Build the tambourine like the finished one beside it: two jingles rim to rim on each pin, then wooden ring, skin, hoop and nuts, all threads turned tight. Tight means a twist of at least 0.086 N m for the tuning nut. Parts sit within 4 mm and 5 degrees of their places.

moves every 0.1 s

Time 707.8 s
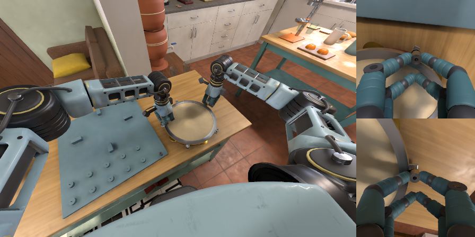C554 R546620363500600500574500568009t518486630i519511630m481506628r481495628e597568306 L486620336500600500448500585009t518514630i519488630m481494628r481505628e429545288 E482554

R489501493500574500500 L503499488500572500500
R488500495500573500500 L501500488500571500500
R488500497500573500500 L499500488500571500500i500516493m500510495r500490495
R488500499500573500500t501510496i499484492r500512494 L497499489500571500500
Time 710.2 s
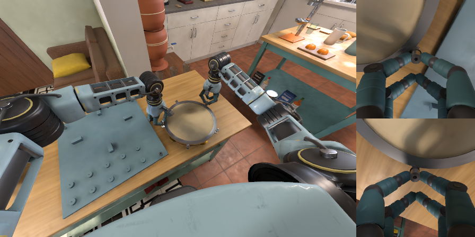C554 R545620370500600501414500551009t519486630i519512630m481506628r481495629e586581307 L478620336499600500440500420010t519513630i519488630m481494628r481506628e422549286 E482554

hold
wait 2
R499499499500499500500t500505498i500491496m500494497r500506497 L499498499500499500500t500495498i500509496m500505497r500495497
R499498499500497500500t500499500i500499500m500501500r500501500 L499497498500497500500t500499500i500499500m500501500r500501500
R498496499500491500500t500498500i500502500m500502500r500498500 L498496497501491499500t500502500i500498500m500498500r500502500
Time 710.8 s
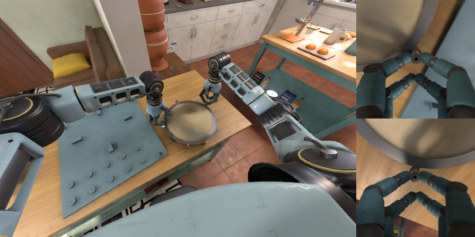C554 R545620370500600500414500550011t519486630i519513630m481507629r481494629e586581307 L478620336499600500440499420011t519514630i519487630m481494628r481506628e423549286 E482554

R497495499500483500500t500496500i500504500m500504500r500496500 L498495496501483499500t500504500i500496500m500496500r500504500
R494495500500466500500t500494500i500507500m500509501r500489501 L497496494500466500500t500507500i500494500m500491501r500509501
R491497500501450500500m500510501r500489501 L497498491500449500500i500494500m500489502r500510502
R489498500501438500500t500498501m500509502r500490502e496495506 L498499489500437500500t500503500m500490502r500509502
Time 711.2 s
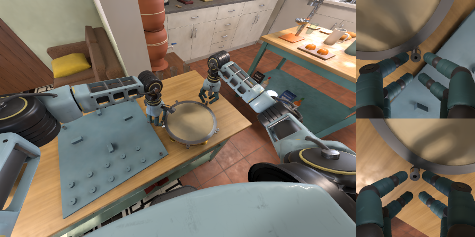C554 R543619370500600500402500521022t519480630i519518631m481514629r481486630e586579308 L478619335500600500468500405023t519520631i519481631m481486629r481514629e421549285 E482554

R489499498500433500500t500499501m500506501r500494501 L499499488500432500500r500507502e494494497
R489499496500430500500i500501500m500504501r500496501 L501499488500430500500m500496501
R490499494500430500500 L503499488500429500500t500500501
R491499492500430500500 L505500488500428500500
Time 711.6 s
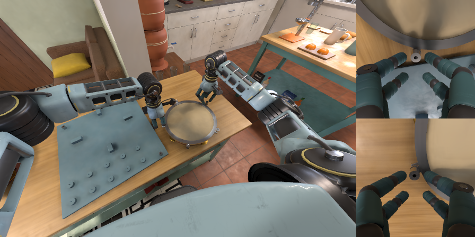C554 R540618370499600500415500447025t519479631i519520631m481520631r481480631e586577309 L478618331500600500543500410026t519521631i519479631m481480631r481520631e420546285 E482554

R493499490500430500500 L507499490500428500500
R494499489500430500500 L509499492500429500500
R496499488500430500500 L510499494500429500500
R498499488500430500500 L510500497500429500500
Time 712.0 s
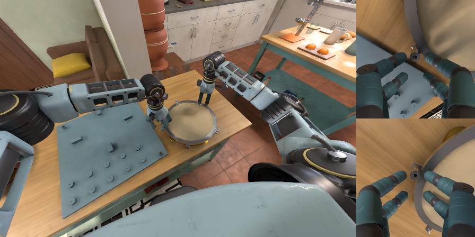C554 R538618367500600500468500405025t519479631i519520631m481520631r481480631e588575309 L480618329500600500591500459026t519521631i519479631m481480631r481520631e421546285 E482554

R500499487500430500500 L510500499500429500500
R503499488500430500500 L510500501501429500500
R505499488500430501500 L510499502501429500500e511496503
R507499490500430501500 L509499505501428500500e513497504
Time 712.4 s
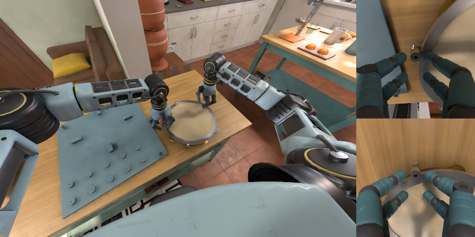C554 R539618363500600500553500415025t519479631i519520631m481520631r481479631e591572308 L484618329500600500589500546026t519521631i519479631m481480631r481520631e423545286 E482554

R508499491500429500500 L508499506500428500500e514497504
R509499494500429500500 L506499508500429500500
R509499496500430500500 L503500509500429500500
R510499498500430500500 L501499510500429500500
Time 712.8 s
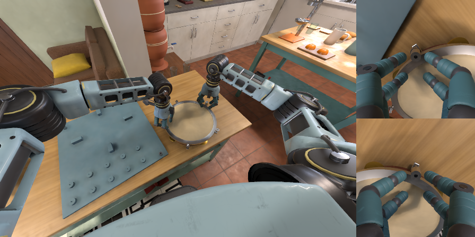C554 R541619362500600499595500468025t519479631i519521631m481520631r481479631e594570307 L486618332500600500538500592026t519521631i519479631m481480631r481520631e427545287 E482554

R511499499500430500500 L499499510501429500500
R510499501500430500500 L497499509501429500500
R509499504500430500500 L495499509501429500500
R508499506500430500500 L493500508500429500500
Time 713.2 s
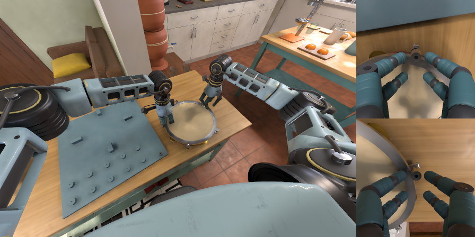C554 R545619362500600499585500553025t519479631i519521631m481520631r481479631e597568306 L486618336500600500452500588026t519521631i519479631m481480631r481520631e429544287 E482554

R507499507500430500500 L491500507500429500500
R505499508500429500500 L490500505500429500500
R503499509500429500500 L489499503501429500500
R500499510500429500500 L488499500500429500500
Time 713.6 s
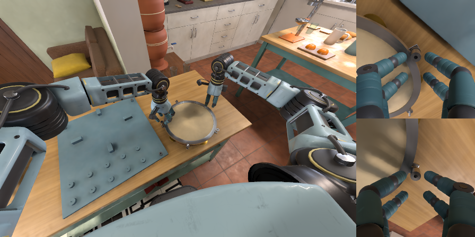C554 R547619365501600500522500598025t519479631i519521631m481520631r481479631e596566307 L483619338500600500404500527026t519521631i519479631m481480631r481520631e429544287 E482554

R499499510500433500500 L489499498500432500500e496491498
R498499507501452500500 L491499498500450500500e497492498
R499499503501473500500 Le499496499
hold
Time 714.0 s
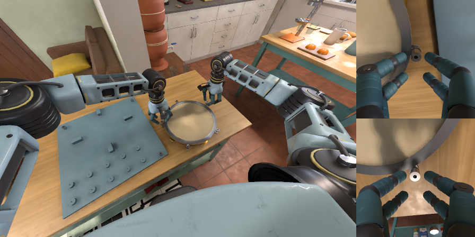C554 R547619368500600500466500594025t519479631i519521631m481520631r481479631e595565308 L481618338500600500405500469026t519521631i519479631m481480631r481520631e428541287 E482554

hold
hold
hold
R500502499t500505500i500496500m500496500r500505500 L499502498t500494500i500509501m500504501r500495500
R501504499 L499504498
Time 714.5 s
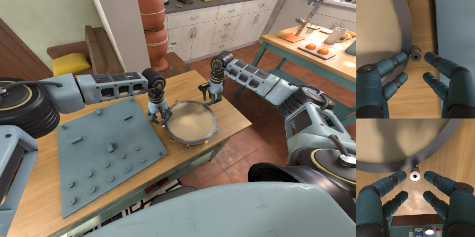C554 R547618368500600501461500592024t519480631i519520631m481520631r481480631e595565308 L480618338500600500407500464023t519520632i519480631m481480631r481520631e427541287 E482554

R501503499500501500500t500505500i500496500m500496500r500505500 L500504498t500494500i500504500m500505500r500494500
R501501499500502500500t500505500i500496500m500496500r500505500 L500502499500502500500t500495500i500504500m500506500r500494500
R500500498500507500500t500504500i500496500m500496500r500504500 L501501499500507500500t500495498i500508497m500508497r500493497
R500500496500514500500t500501500i500496500m500496500 L502500499500515500500t500490495i500516493m500515493r500486493
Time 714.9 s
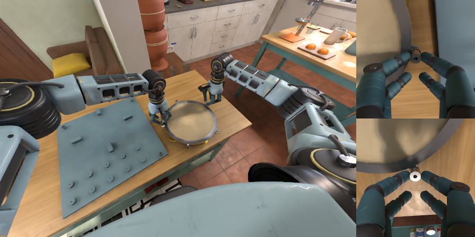C554 R547619368500600500463500593013t519485631i519515631m481515631r481486631e595566308 L481619338500600500406500467012t519514632i519486631m481487631r481513631e428542287 E482554

R500500494500532500500t500504498i500495498m500495498r500505498 L505500499500532500500t500488494i500519491m500516492r500484492
R500499491500549500500t500509496i500488495m500489495r500512495 L507500499500549500500t500490495i500516492m500510495r500490495
R499499489500562500500t500513494i500484492m500485492r500516492 L509499498500562499500t500488495i500518492m500509496r500491496
R498499488500568500500m500487494 L510499496500568499500i500519492m500510496r500490496
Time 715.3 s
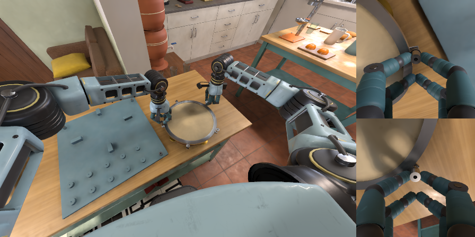C554 R547620366500600500498500600010t519487631i519513630m481508628r481493628e596566307 L482620338500600500400500502010t519513630i519487630m481494627r481506627e429543287 E482554

R496499488500570500500i500484493r500510495 L510499494500571499500t499487495i500521491m500512495r500489495
R494499489500570500500t500512495i500483492m500490495r500511494 L509499492501572500500i500521490
R492499491500570500500t500513495m500489495 L508499491501572500500i500520491m500511495r500490495
R490499492500571500500 L506500489500572500500t500488495i500518491m500509495r500491495
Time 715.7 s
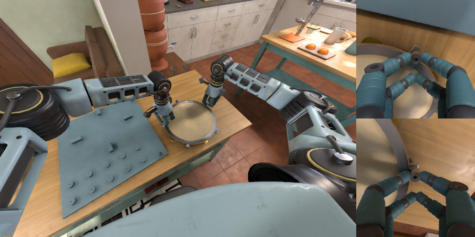C554 R546620363500600500575500566009t519487630i519513630m481506627r481495627e597567306 L486619336500600500439500579009t518513630i519488631m481494628r481506628e429545287 E482554

R489499494500571500500 L504500488500571500500t500489496i500517492m500508496r500492496
R489499496500571500500 L501500488500571500500i500516493m500507496r500493497
R489499499500571500500 L499499487500571500500t500490496
R489499501500571500500t500511495m500491495r500510495 L497500488500572500500i500515493m500506497r500494497
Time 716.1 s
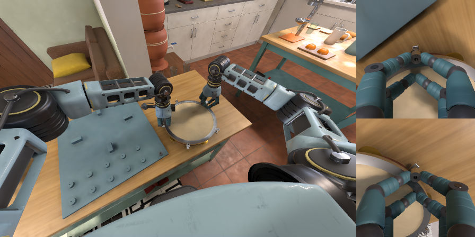C554 R543620362500600499600500492009t519487630i519513630m481506628r481495628e595570306 L487620333500600500514500599010t519513631i519488631m481494628r481506628e428545287 E482554

R489499503500570500500 L495500488500572500500
R490499505500570500500i500484493m500491496r500509496 L493500489500572500500
R492499506500570500500 L491500491500571500500
R494499508500571500500e486511504 L490500493499571500500
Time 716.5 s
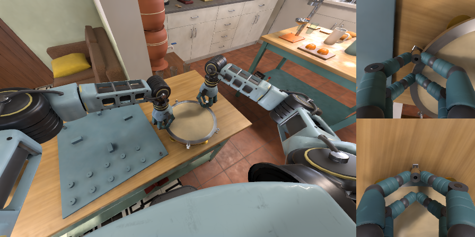C554 R539620363499600499565500424009t519487630i519513630m481506628r481495628e592572308 L485620330500600500581500558010t519513631i519488631m481494628r481506628e424546286 E482554

R496499509500571500500 L489500495499571500500
R498499509500571499500 L488500497500572500500e491500497
R500499509500571499500 L488500499500572500500e492498497
R501499509500570499500 L488500501500572500500e494500498
